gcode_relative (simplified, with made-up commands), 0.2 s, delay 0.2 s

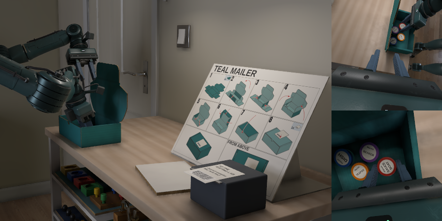R 512 -53 871, 35 2 -94, 2 -100 -1, 46. L 594 178 1038, 1 -64 -77, -100 -1 0, 36. Base. Camera 43 -1301 1204, 51 84 -18, 86 -52 1

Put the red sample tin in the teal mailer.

T1 G91 G1 X0.0 Y0.0 Z13.0 A0.0 B0.0 C0.0 S58.2
T2 G91 G1 X-1.6 Y0.4 Z0.5 A0.0 B0.0 C0.5 S36.0
